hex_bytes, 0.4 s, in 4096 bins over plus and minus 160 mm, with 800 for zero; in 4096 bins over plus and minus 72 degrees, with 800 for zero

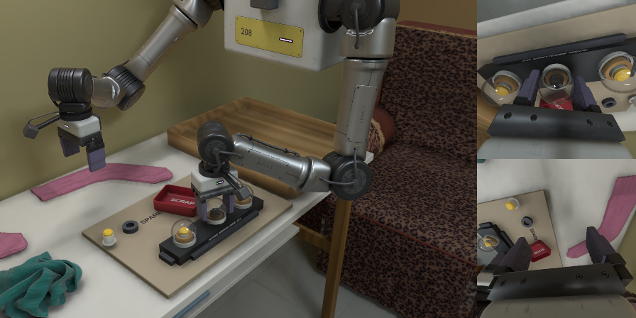R -351 500 915, 0 100 0, -76 0 65, 94. L -49 609 867, 0 100 1, -88 0 -47, 56. Base. Camera 683, 0 48 88, 100 -1 0

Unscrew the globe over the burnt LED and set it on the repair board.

8008008008008008000007FF8117B3800800800731800800800
